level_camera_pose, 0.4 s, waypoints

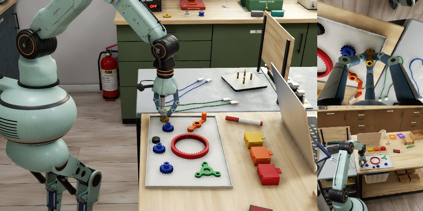R 21 702 1222, 0 100 -1, 25 1 97, 11, tips 0 -14 146, 11 6 146, -12 6 147. Base. Camera 1621, 0 48 88, 100 0 0
R505676556500600499525501597011t500500500i500500500m500500500 B500500500

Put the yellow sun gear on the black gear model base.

R505663554500600499538501593000t500511495i486491491m515492491
